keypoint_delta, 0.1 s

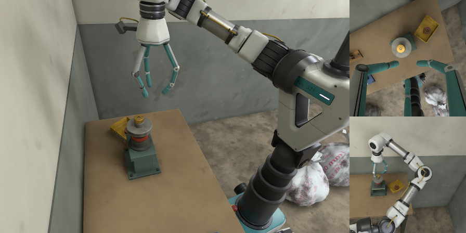R -44 332 528, 0 100 0, 59 0 80, 51, tips 0 -32 200, 28 16 200, -28 16 200. Camera 648, 4 63 77, 100 -6 0

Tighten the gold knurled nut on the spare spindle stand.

done
